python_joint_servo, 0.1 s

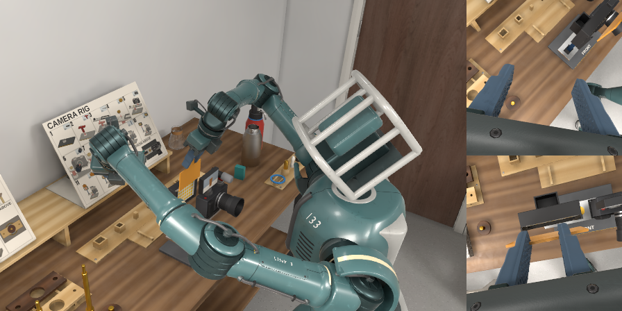R joints 124 46 -90 114 -84 104 96, 427 -204 385, 39 -18 -90, -49 -87 -5, 31. L joints 114 10 -88 46 -49 85 -46, 563 -27 442, 2 -61 -80, -100 -2 -1, 66. Torso joints 334. Base. Camera 308 925 1120, 0 -85 -53, -100 -4 5
right.servo_j([2.170, 0.806, -1.566, 1.997, -1.459, 1.809, 1.679])
right.gripper.move(0.031)
left.servo_j([1.994, 0.167, -1.535, 0.805, -0.855, 1.479, -0.800])
left.gripper.move(0.066)
torso.move(0.334)
base.move(0.000, 0.000, 0.000)

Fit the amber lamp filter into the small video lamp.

right.servo_j([2.166, 0.823, -1.565, 1.996, -1.466, 1.803, 1.665])
right.gripper.move(0.014)
